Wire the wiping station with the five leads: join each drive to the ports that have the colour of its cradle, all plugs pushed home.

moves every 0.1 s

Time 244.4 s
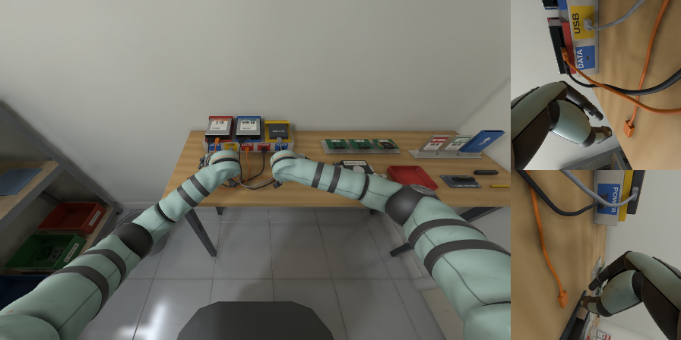C548 R553618356573568501502497600005t513527604i513552605m505537563e585580296 L450618356426568499505503400006t513474604i513448605m505463562e430601283 E500540

hold
hold
R501502499 L499502498
R503506499 L497506498
R505512499500501500500e500500500 L495512499
R507517499500502500500 L493517499
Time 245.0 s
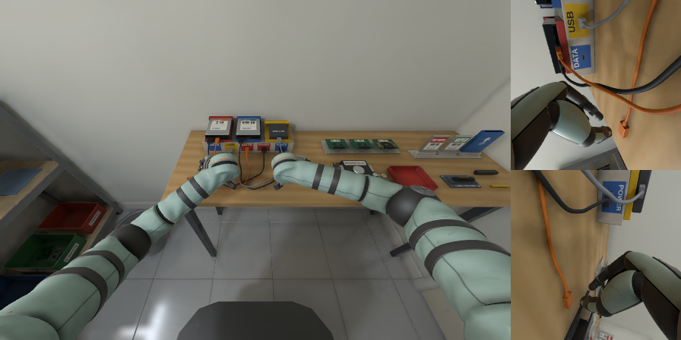C548 R554622356573568501502497600005t513527604i513552605m505537563e586580295 L448622356426568499505503400006t513474604i513448605m505463562e429602282 E500540

R507517499 L493518499
R505515498 L494515498
R505509498 L495510498
R504504499 L495504499501501499500
R503501499 L496501499
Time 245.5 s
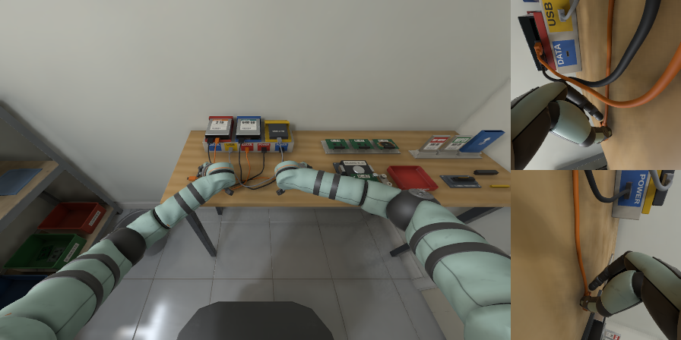C549 R558629356573568500503497600005t513527604i513552605m505537563e586582294 L445629355427568499505503400006t513474604i513448605m505463562e426603280 E500540

R502500499 L498500499500500500500
hold
R501499499
Rt501499500
hold
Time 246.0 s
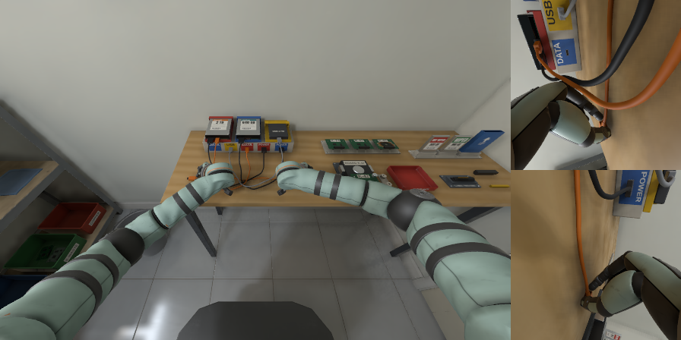C548 R558630357573568500503497600005t512527604i513552605m505537563e587582294 L445630356427568499505504400005t512473604i513448605m505463562e425603280 E500540

Rt501502500i501497500 Lt501498500i500503500
Rt501504500i501495500 Lt501496500i500505500
Lt501495500
Rt501501500i500499500 Lt501499500i500502500
Rt501503499i501496498m500500499 Lt502496499i501505498m500500499
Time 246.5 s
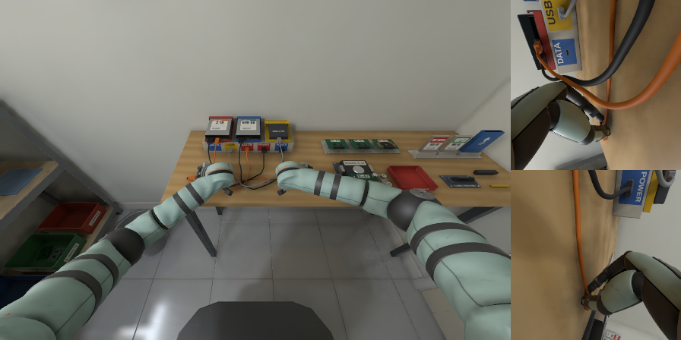C548 R558629357573568500503497600002t512529604i513549606m505537563e587582294 L445630356427568499505504400002t512471605i513450606m505463562e425603280 E500540

Rt501507498i501492497m500500497 Lt501494498i501507497m500500497
hold
R500497499t501506498i501494498m500500497 L500497499t501493498i501506498m500500497
R499496499t501504499i501497499m500500497 L499496499m500500497
R496493498t500502500i500498500 L496493497t501496499i501504499
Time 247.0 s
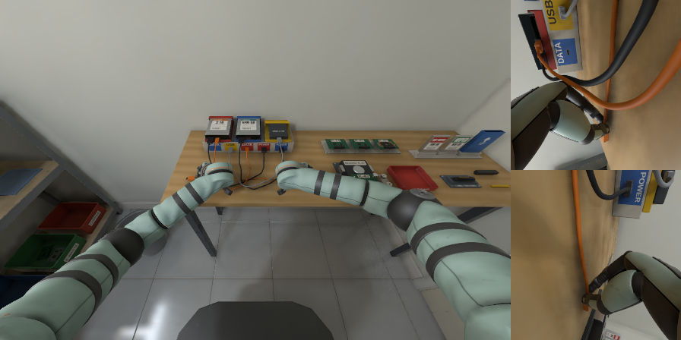C549 R558629356573568500503497600000t513531604i514546604m506537558e587582294 L444629355427568499504504400000t512469604i514454604m505463558e425603280 E500540

R491489495m500500498 L492490495t501498500i500502500m500500497
R484487492 L486488492e485497497
R480487488500499500500t500503499i500497499 L481486488500502500500m500500499
R482484482500495500500e499501500 L484484482499505500500t500497499i500503499m500500501
R488481476499491499500e510498497 L490482476498509500500
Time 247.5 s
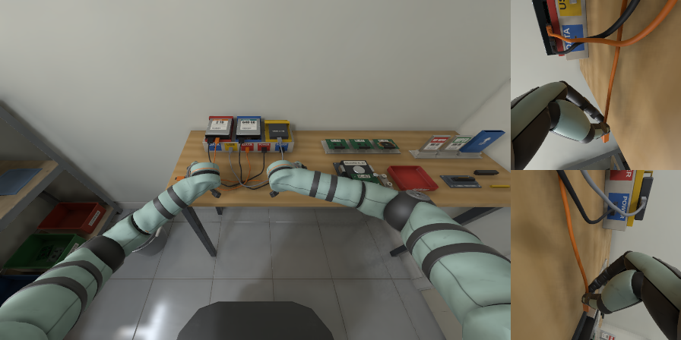C549 R550622350573568504498497600000t513531604i514546605m506537557e585583294 L437622349427569503499503400000t513468604i514454605m506463556e416603275 E500540

R495479471498488499500 L495478472498512501500t501496499i501504499
R500476468498486500500t501504499i501496499 L499476468498513501500t501495499i501505499
R502474467498487500500t501505499i501495499m500500499 L500474467498512500500i501506498m500500499
R501472468499489499500t500506498i501494498e518496492 L500472468499510500500t500493498i501507498m500500498
R500469472499491499500t500507498i501493498m500500498e513494495 L500469472500509501500t500492497i501508497
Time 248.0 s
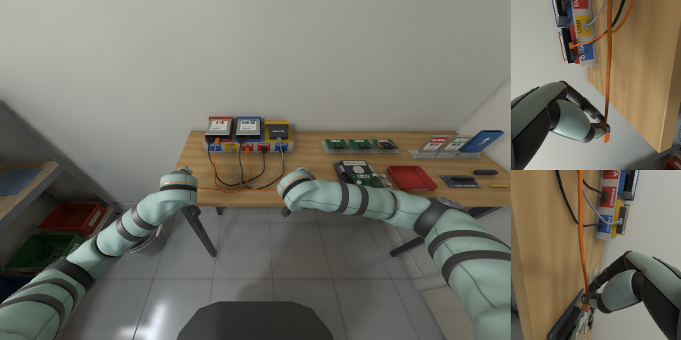C548 R549609334570568520474499596000t513532604i514545605m506537556e596582290 L437609333430569518476501403000t513468604i514455605m506463556e405604266 E500540

R500466480499493500500i501492497e510485502 L501466480500507501500m500500498
R499463494500495500500m500500498e507469511 L504463494499505500500m500500498e511500512
R500463506500495499500t500508497m500501498e505460513 L508463507499505500500
R503472511499493499500t500507498i501494498e510475503 L514472511500508501500
R507482509499489500500t500504499i501496499m500500501e517492492 L519482510500512501500t500493498i501507498
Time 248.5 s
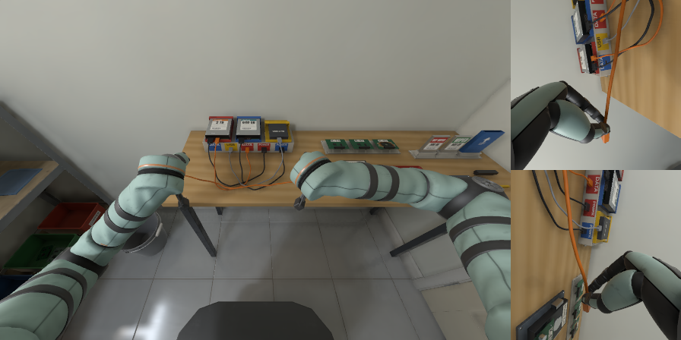C549 R549592334567568528461501592000t513532604i514545605m506538553e601568292 L441592333432568528462500408000t513469604i514455605m506463554e409602271 E500540

R509490505500486500500 L522490506500514500500t500495499i500504499
R510495503501485500500t500504499m500499502e524500481 L522495504501515500500m500500502
R508496502501488500500m500500502e520500483 L517497502501512500500i501505498
R505497501500492500500 L510497501500508499500t500493498i501506498
R502499501500496500500 L504499501t500494498i501505498
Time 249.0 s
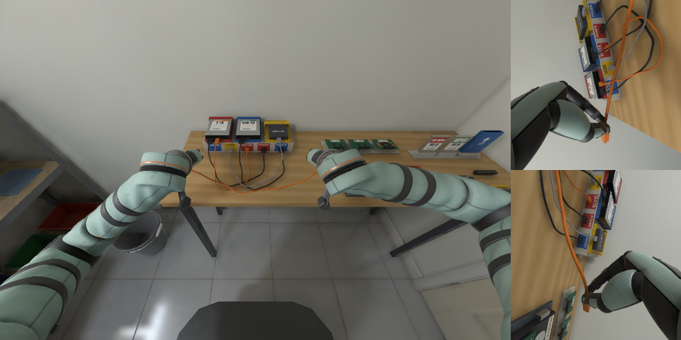C548 R553590337560568542442500582000t513532604i514545606m506537556e611567285 L450590337440568541443500418000t513468605i514455606m506463555e406597275 E500540

R500499500 L500499500500501500500t500495499m500500501
Li501505499
Lm500500501
hold
Lt500494498i500505498
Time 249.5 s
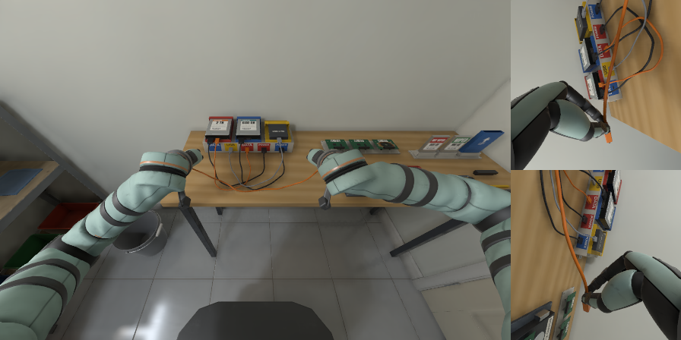C548 R553590337560568543442500581000t513532604i514545606m506537556e612567284 L450590336440568542443500418000t513468605i514455606m506463556e405596275 E500540

hold
Li501505498
R500499498
hold
hold
R500498499
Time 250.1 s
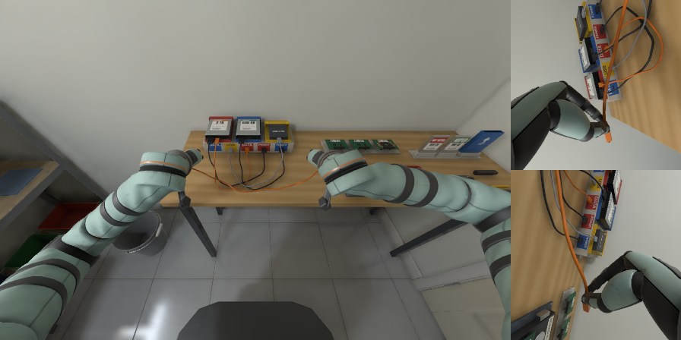C548 R553590337560568543442500581000t513532604i514545606m506537556e612567284 L450590337440568542443500418000t513468605i514455606m506463556e405596275 E500540

B503502500
B511508500
B523516500
B535523500
B543529500
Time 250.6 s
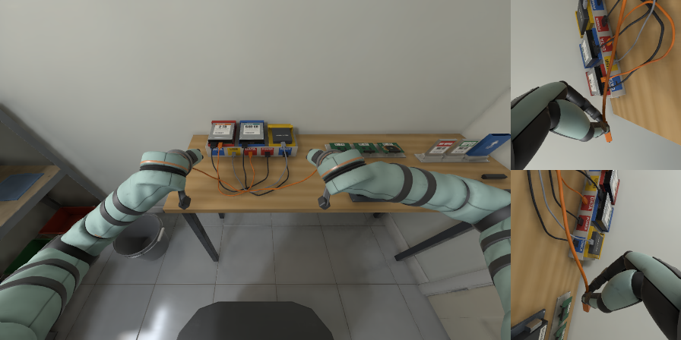C548 R552590338559568543442499581000t513532604i514545606m506537556e610568287 L450590338439568542443500418000t513468605i514455606m506463556e404596277 E500540

B547532500
B547532500
B543530500
B536525500
B527518500
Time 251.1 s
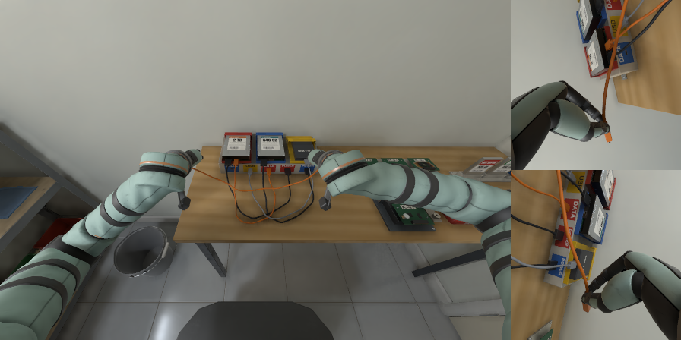C549 R553590336560568542442500581000t513532604i514545606m506537556e613567283 L450591336440568541443500418000t513468605i514455606m506463556e406596274 E500540

B515510500
hold
hold
hold
hold
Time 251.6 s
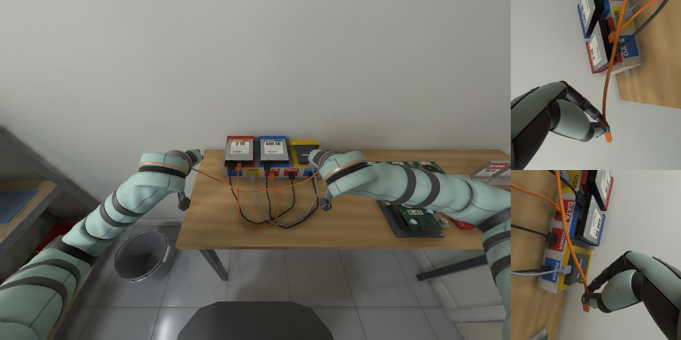C548 R553590337560568543442500581000t513532604i514545606m506537556e612567284 L450590336440568542443500418000t513468605i514455606m506463556e405597275 E500540

hold
hold
hold
hold
hold
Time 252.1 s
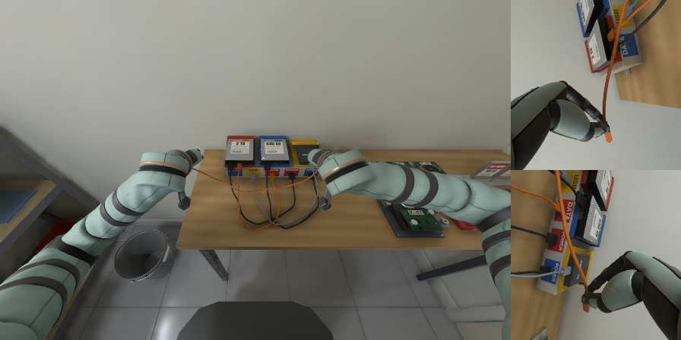C548 R553590337560568542442500581000t513532604i514545606m506537556e612567284 L450590336440568542443500418000t513468605i514455606m506463556e406596275 E500540

hold
hold
hold
hold
R497498498500498500500 L501499498500502500500
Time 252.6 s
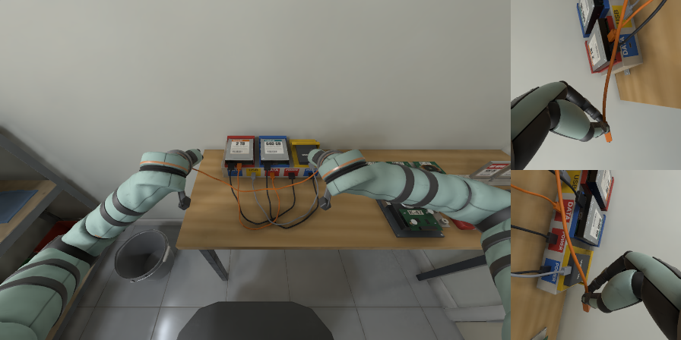C548 R553590337560568542442500581000t513532604i514545606m506537556e612567284 L450590336440568542443500418000t513468605i514455606m506463556e405596275 E500540

R493499498500496500500 L503500497501505500500
R488500498500493500500 L505502497501508500500
R483501498500490500500 L507505496501512499500
R478502498500487501500 L509507496502515499500
R475503497500485501500 L510507495503517499500
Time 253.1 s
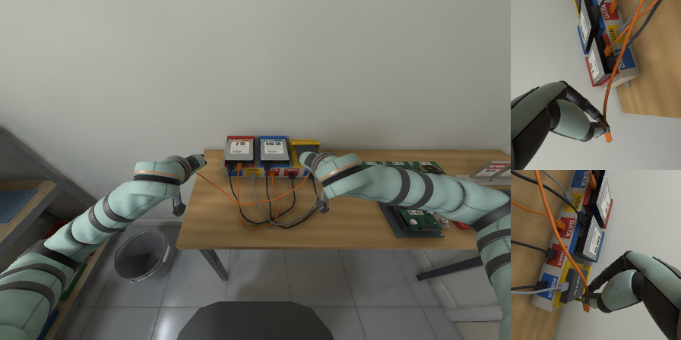C548 R547591337554568550432500573000t513532604i514545606m506537556e611568285 L453593336447568551431501427000t513468605i514455606m506463557e399594271 E500540

R475503497500484501500 L510507495502518499500t501494498i501507498
R475503498500484500500 L510508495502519499500t501493498i501508498
R475503498500485500500 L510508495502519498500t500492497m500500499
R475503498500485501500 L510508496502518498500t501490497i502509497m500500498
R477503498500484501500 L510509497502518499500t501489497i502510497
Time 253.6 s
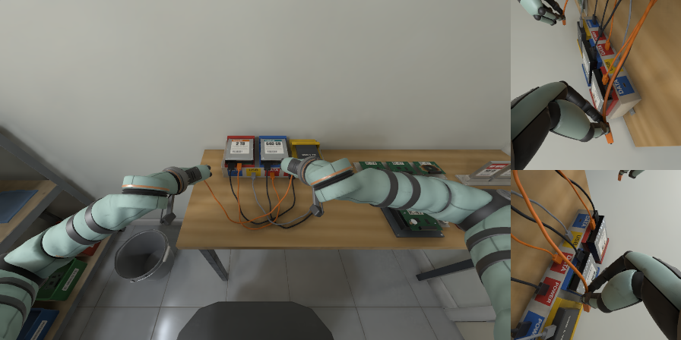C548 R530594337535569564412500548000t513532604i514545606m506537556e608570287 L460598334472565570409506458000t512468605i514456606m506463556e390591263 E500540

R479505499500484501500 L511512497502518499500m500500498
R482507501500484501500t500506498i500495498 L510517498502518499500
R486510503500484501500i500494498 L508524500502518500500i500508497
R492513504500484500500t500507498i501493498m500500499 L508530502501517500500t501490497i500508497
R496516505500484500500t500508497i501492497m500500498 L509533504501516501500t503490497i501507497
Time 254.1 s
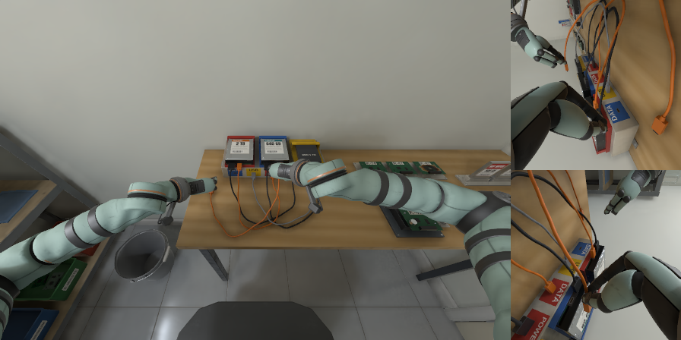C548 R521600338513569571402500519000t513532604i514545606m506537556e609571286 L466610335497563578401507491000t510465604i515460604m506463554e385588259 E500540

R498514506500487501500t501509497 L511528505501513501500t503489497
R499512506500491501500i502491497m500500498 L514521506500509500500t504488497i501507497
R500510504500495500500t500506498i501494498 L519513507500505500500t504497500i499496501m500500503
R500508503t500504499i500495499m500500501 L523506507500503500500m500501505
R500507501i500496498 L522502507m500501506
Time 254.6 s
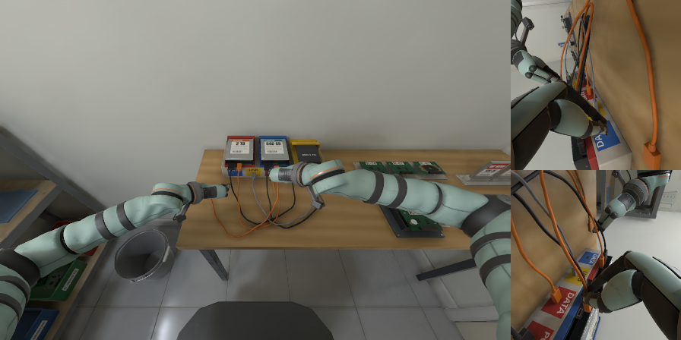C548 R520607341502569572400499504000t513532604i514545606m506537554e610572284 L475621339508562578400506506000t510466605i514458605m506463556e390589265 E500540

R500506501i501495498m500500503 L518501506t503490498i501509497m500500503
R500503501t501505499 L513500504t503487497i502512496m500499499
R500501500 L508499502m500500497
L504499500
Lt505487496i502510496m500500497
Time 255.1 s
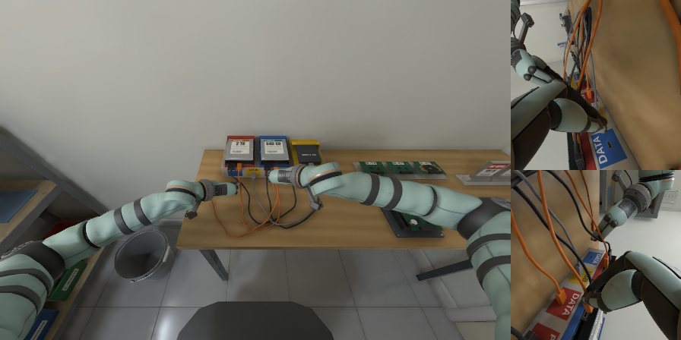C548 R520609342502569572400499504000t513532605i514545605m506537557e610573284 L481622342509562578400506506000t509464605i515460605m506463557e395592269 E500540

Li501510496
hold
Lm500500498
Lt506489497m500500498
hold
R500498500 Lm500499498
hold
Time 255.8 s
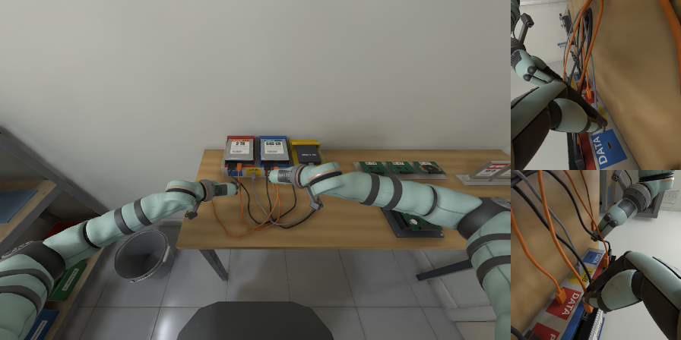C548 R520609342503569572400499504000t513532605i514545605m506537557e609573284 L482622342509562578400506506000t507463605i515461604m505462554e395593269 E500540

hold
hold
Lm500501499
hold
hold
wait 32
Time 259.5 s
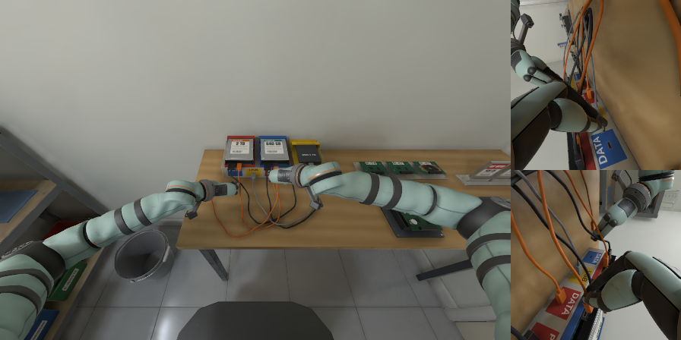C548 R520609343503569572400499504000t513532605i514545605m506537557e609573284 L482622342509562578400506506000t507463605i515461604m505462553e395593269 E500540

hold
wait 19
L496498497t506489497i501507497
L490497495t506496499i500501499m500500502
L482495492500499500500t506506500i499491501m500501505
L476494489500498500500t506510500i498485502m500501507
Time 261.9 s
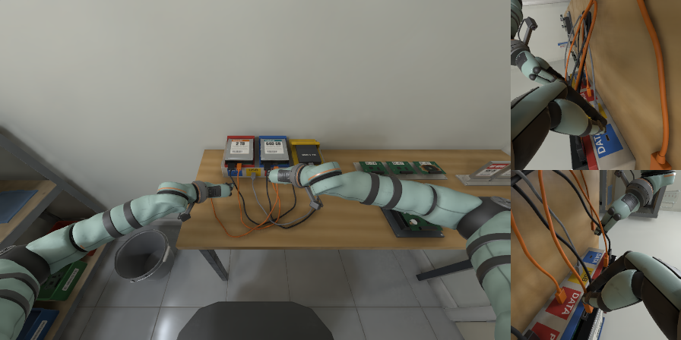C548 R519609342502569572400499504000t513532605i514545605m506537557e609573284 L476621339508562578400506505000t509466605i514458605m505463557e391590266 E500540

L475494488498494501500i498488501m500501507
L478494488497490501500i499493500
L482494489497487501500
L484494490496486502500
L488495493497489501500
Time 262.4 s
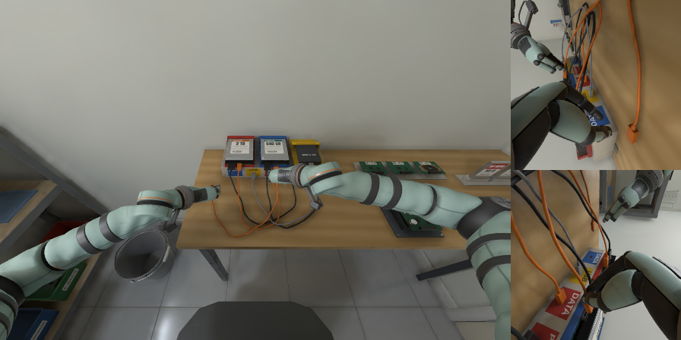C548 R520609343502569572400499504000t513532605i514545605m506537557e610573285 L465619334493567574401504487005t513473605i513448605m505463562e386591257 E500540

L493496495498492500500
hold
hold
hold
L500502500
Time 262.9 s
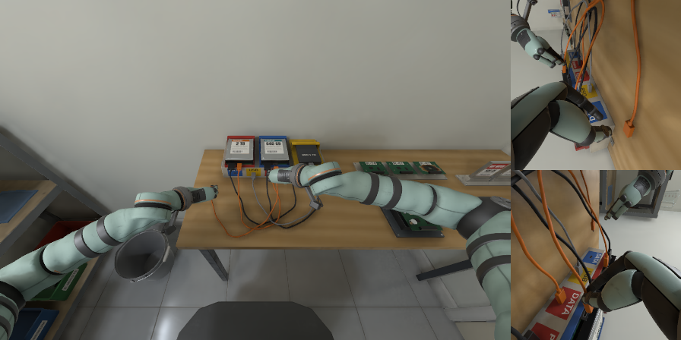C548 R520609343503569572400499504000t513532605i514545605m506537557e609573285 L463618333487568572402504480005t513473605i513448605m505463562e386593255 E500540

L500507502500500501500
L499513504
L499517506
L500518506
L500515505
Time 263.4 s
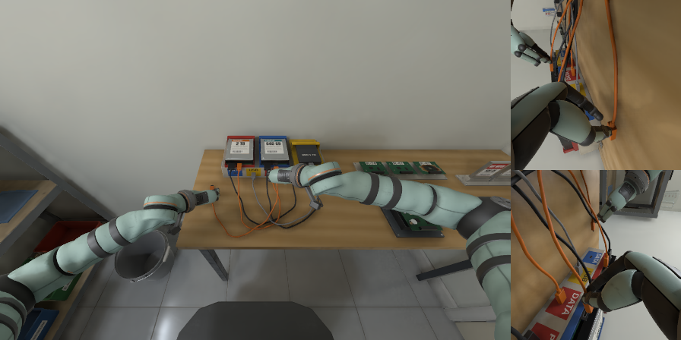C548 R520609343503569572400499504000t513532605i514545605m506537557e609573285 L462627336487568572402503480005t513473605i513448605m505463562e389596255 E500540

L499509503
L499505503
hold
L500499501
L500499501t501501500
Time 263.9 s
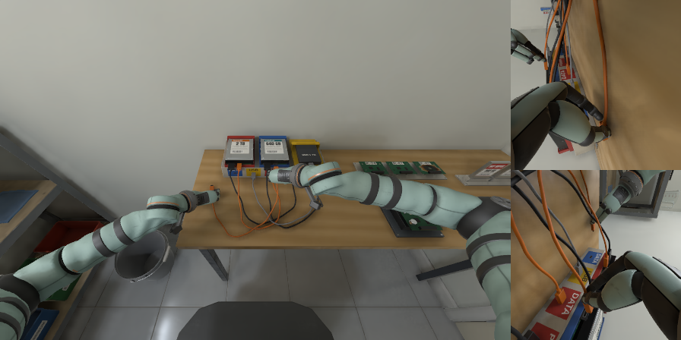C548 R520609343503569572400499504000t513532605i514545605m506537557e609573285 L462630337487568572402503480005t512473605i513448605m505463562e389597255 E500540

hold
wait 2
Lt501495500i500504500
hold
Lt501495500i501505500
Lt501494500i501505500
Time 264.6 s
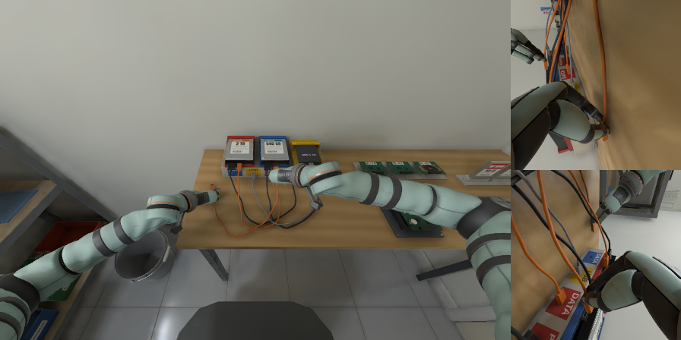C548 R519609343503569572400499504000t513532605i514545605m506537557e609573285 L462630338487568572402503480000t512469605i513451606m505463562e389597255 E500540

Lt501495500i501505500
Lt501494500i501506500
Lt500494500i501507499
Lt500493499i501508498
hold
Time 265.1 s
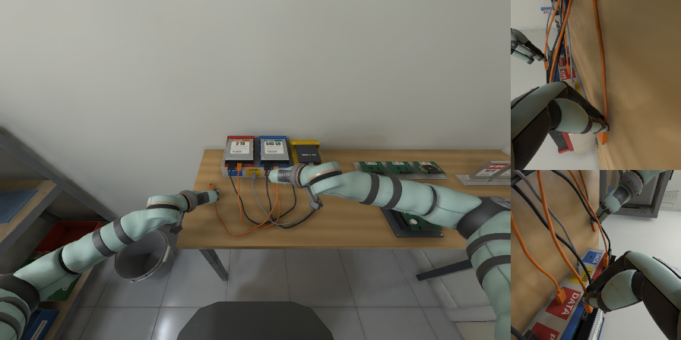C548 R520609343503569572400499504000t513532605i514545605m506537557e609573285 L462630338487568572402503480000t512465606i513453606m505463562e389597255 E500540

Lt501489496i502514495m500500498
Lt501487496i502515495m500500497
hold
Lm500500497
L500497500i503515495
L502494500m500500497
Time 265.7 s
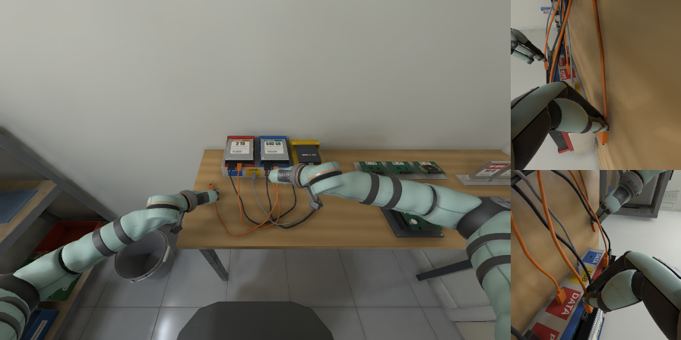C548 R519609343503569572400499504000t513532605i514545605m506537557e609573285 L462630338487568572402503480000t512465606i513454606m505463558e389597255 E500540

L505491500500501500500t501489496i502514495e503500505
L510488500500504501500t500491497i501511496m500500497
L517487500500506501500t500491497i501510497m500500499
L522488502499508501500
L524490504499509501500m500500501
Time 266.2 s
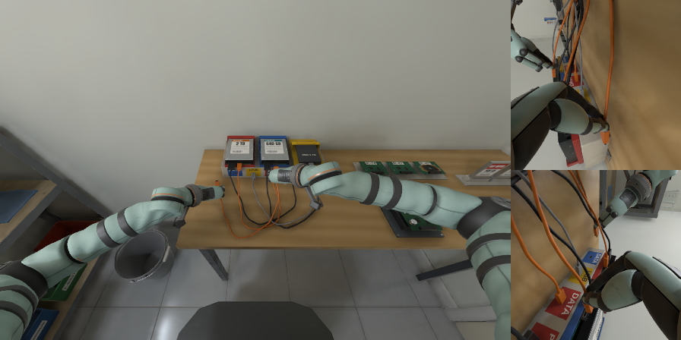C548 R520609343503569572400499504000t513532605i514545605m506537557e609573285 L468625338491568573401502486000t513465606i514453606m505463555e391594262 E500540

L525492505499510501500
L525495505499510501500m500500501
L521496505499508501500
L515497503500505501500m500500501
L508498500500503500500
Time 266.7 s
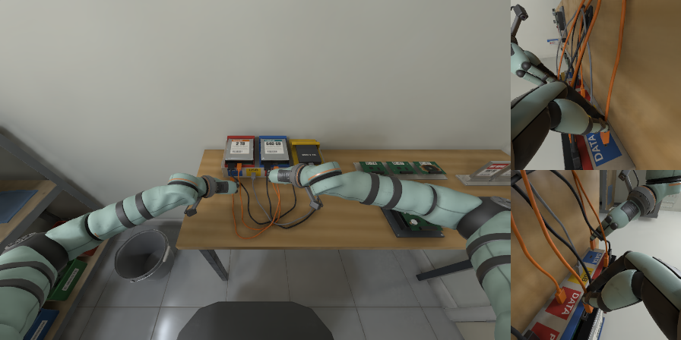C548 R519609342503569572400499504000t513532605i514545605m506537557e609573284 L481622341502569572400499503000t513465606i514454606m505463556e396590272 E500540

L503498499
L501498499
hold
hold
hold
R500499500497500500500 L500499501500501500500
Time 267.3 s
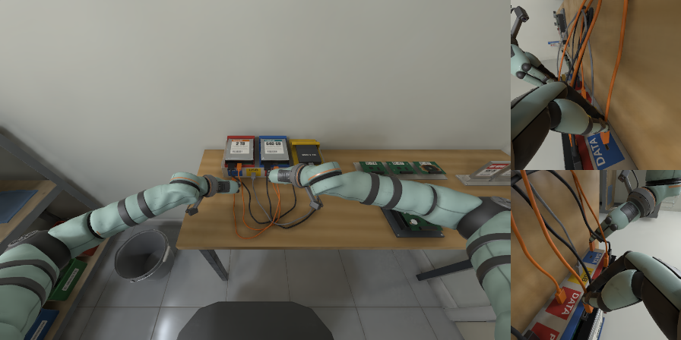C548 R520609342503569572400499504000t513532605i514545605m506537557e609573284 L482622342503569572400500504000t513465606i514454606m505463557e397590273 E500540

R500499503495500500500 L500499503499502499500
R500500506492499500500 L500500504498502498500
R500500507490499501500 L499501506498502497500
R500499506491500501500 L499500506498502497500
R500498504493500500500 L499499504498502498500
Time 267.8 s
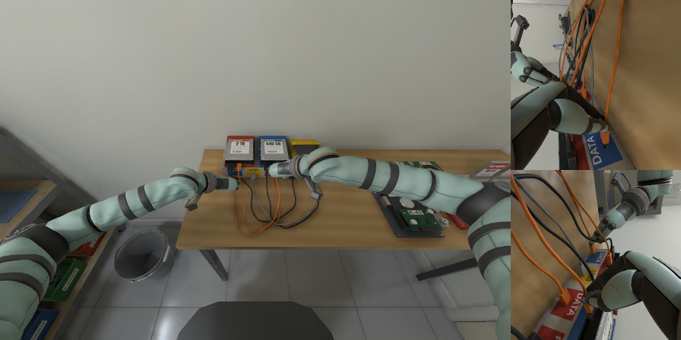C548 R519610346502580560400499504000t513532605i514545605m506537557e608567288 L482623345509571569400504509000t513465606i514454606m505463557e396587275 E500540

R500499501496500500500
Lt500490497i501511496
Lt500489497i501512496m500500499
Li502513496
Lt501492498i502511497
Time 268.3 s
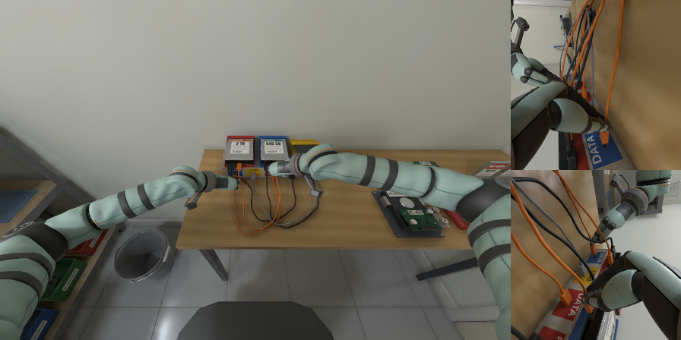C548 R519610346502581559400499504000t513532605i514545605m506537557e607565289 L482623345510572569401504509000t512465606i513453606m505463557e396586276 E500540

hold
Lt501491497i502512496
R500498500501500501500 L499499501498502499500t501490497
R499498501501501503500 L498498503496504498500t501489496i502514495m500500499
R499499501501501503500 L498498504497503499500
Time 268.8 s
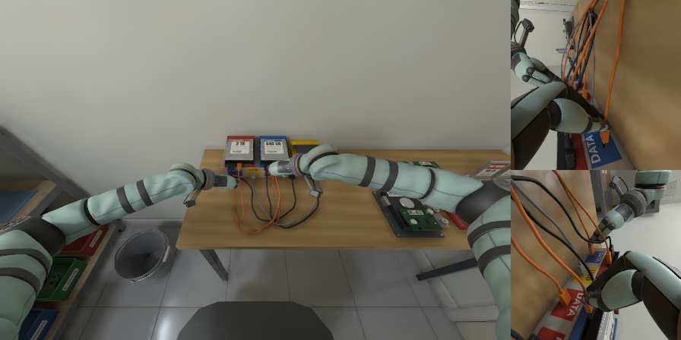C548 R519610347500581559400497505000t513532605i514545605m506537557e607566289 L481623346513574566401507513000t513465606i514453607m505463556e396583277 E500540

R500499501 L499498503t501487496i502515495m500500498
R500498502 L499498502m500500498
R500498502 L499498501m500500498
R500498501 L500498502
R500498502 L500499503m500500498
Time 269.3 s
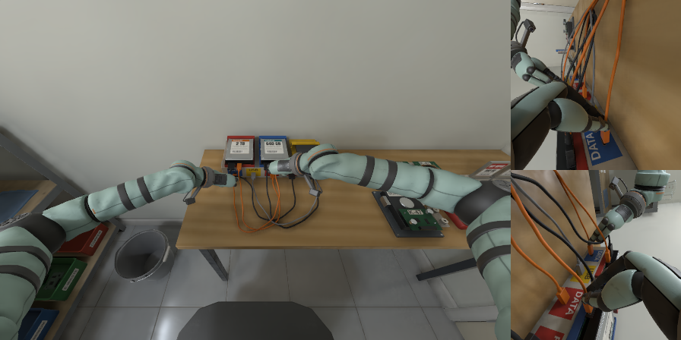C548 R519610348499580560400496505000t513532605i514545605m506537557e607567289 L481623347514574566401506513000t513465606i515453606m505463554e396581279 E500540

R500499503 L500499503
R500500503 L500499504i501515495
hold
Rt499507498i501494498 L499499504
Ri501493498 Lt499491497i502509497
